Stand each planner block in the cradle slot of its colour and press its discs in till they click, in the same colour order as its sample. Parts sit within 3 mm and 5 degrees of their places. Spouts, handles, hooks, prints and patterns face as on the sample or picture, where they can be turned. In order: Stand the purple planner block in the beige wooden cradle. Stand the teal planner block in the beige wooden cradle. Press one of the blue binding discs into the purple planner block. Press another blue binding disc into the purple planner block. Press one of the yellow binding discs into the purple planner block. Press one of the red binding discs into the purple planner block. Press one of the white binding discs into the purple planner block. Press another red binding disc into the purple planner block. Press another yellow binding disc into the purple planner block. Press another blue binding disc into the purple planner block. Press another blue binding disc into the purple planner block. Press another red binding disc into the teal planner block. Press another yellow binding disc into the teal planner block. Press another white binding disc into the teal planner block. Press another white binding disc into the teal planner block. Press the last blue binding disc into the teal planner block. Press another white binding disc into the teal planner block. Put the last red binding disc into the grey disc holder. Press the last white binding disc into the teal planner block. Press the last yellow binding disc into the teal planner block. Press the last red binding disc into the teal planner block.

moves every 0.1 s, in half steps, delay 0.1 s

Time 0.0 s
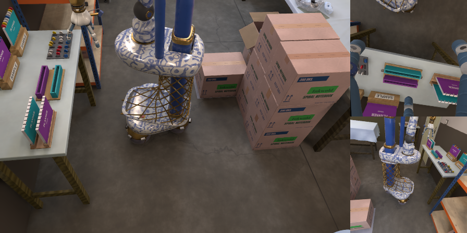C554 R406718521500600499483499401142t500418647i571541647m429541647e463631575

hold
B502504504
B508513515
B515527529
B522539542
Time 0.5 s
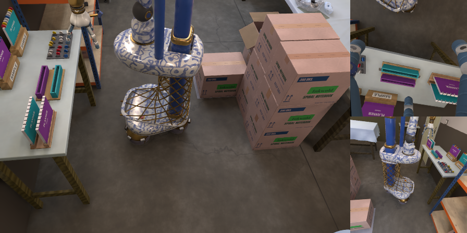C554 R405717516500600499486499401142t500418647i571541647m429541647e462631573

B526548551
B529552556
B529553556
B527549553
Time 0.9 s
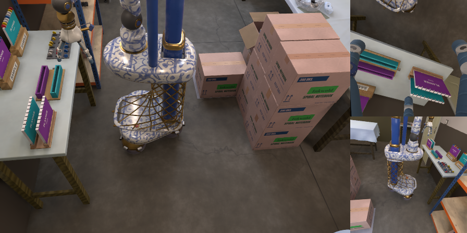C554 R401718486500600499500499400142t500418647i571541647m429541647e450631553

B522542545
B516530533
B510517518
hold
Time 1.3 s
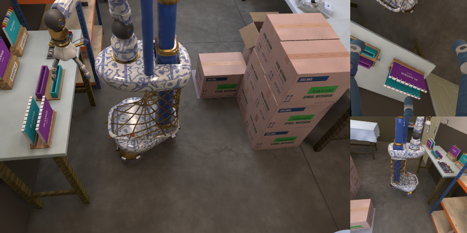C554 R402718462500600499512499401142t500418647i571541647m429541647e442631532

hold
hold
hold
hold
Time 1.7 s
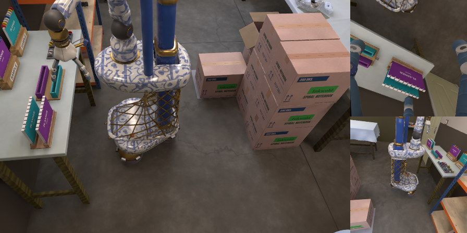C554 R402718462500600499512499401142t500418647i571541647m429541647e441631530

hold
R495504497500506500500t500503500i498499500m502499500
R489508491500512500500t500508500i493496500m507496500
R480512486500522500500t500512500i490494500m510494500
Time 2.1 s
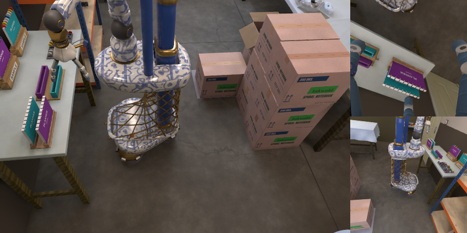C554 R401718462500600499510499400142t500420647i569540647m431540647e441632530

R475516483500530500500t500510500i491495500m509495500
R470520480500534500500t500508500i491495500m509495500
R467522477500536500500t500506500i491495500m509495500
R467522477499536502500t500505500i491495500m509495500
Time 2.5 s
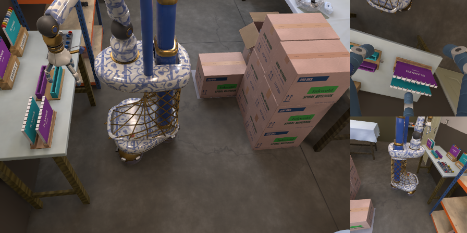C554 R396722458500600499488499401117t500433647i557533647m443533647e437633525

R469524478499536502500t500506500i491495500m509495500
R468522479500536500500t500507500i491495500m509495500
R466522478500536500500t500507500i491494500m509494500
R467522477499536502500t500508500i491494500m510494500
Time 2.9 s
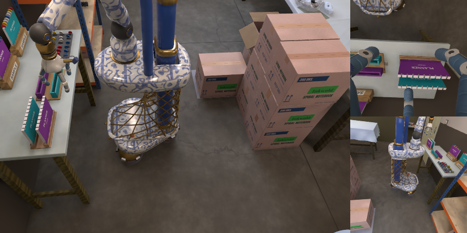C554 R389727453500600500462500407095t500441647i547527647m453527647e432635518

R469522478499536502500t500508500i490494500m510494500
R469522478500538500500t500508500i490494500m510494500
R466522478500538500500t500508500i489494500m511494500
R467522477499536502500t500510500i489494500m511494500
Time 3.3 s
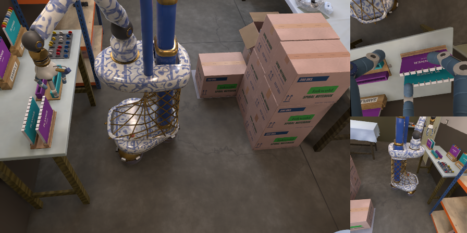C554 R382731448500600500439500421071t500451647i535520647m465520647e427638511

R466522478499536502500t500512499i495497499m505497499
R466522478499536502500t500512499i495497499m505497499
R468522479500536500500t500512500
R469522478500536500500t500506498i488493496m512493496
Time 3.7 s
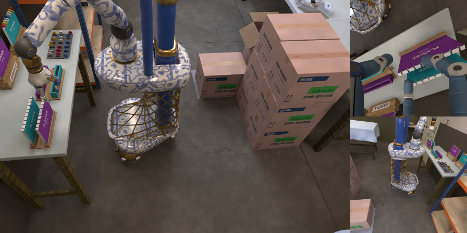C554 R375736444500600500420500439049t500464646i527515646m473515646e422643504

R467522477499536502500t500501500i499500500m501500500
R467522477499536502500t500501500i500500501m500500501
R468522479499536502500t500512497i489494496m510494496
R471520479500538500500t500500501i502501501m498501501
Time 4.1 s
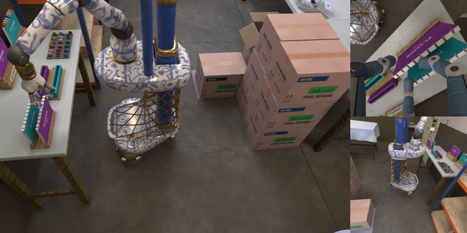C554 R368741439500600500407500462040t500469646i523513646m477513646e418648498

R473518482500536500500t500499501
R478520485499528502500t500496502
R484524488499520502500
R489528491
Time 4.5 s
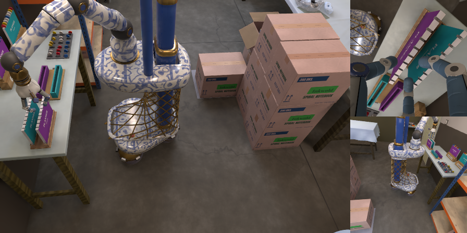C554 R363745436500600500401500485040t500471647i524514646m476514646e415653492

R491532495
R497522498
hold
hold
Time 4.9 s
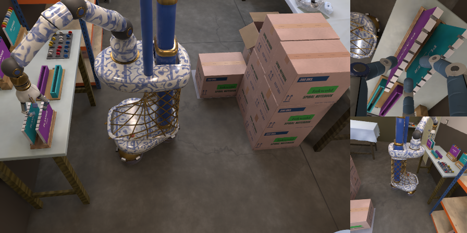C554 R362751434500600500401500487041t500471647i525514647m476514647e413656490

hold
R502512501
R502528501
R502538501
R500542500
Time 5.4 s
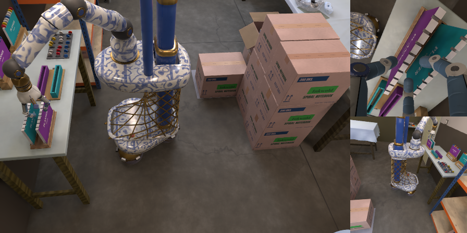C554 R362753435500600500401500487041t500471647i525514647m476514647e412657489

R499540502
R500532500
R502518501
R500506500
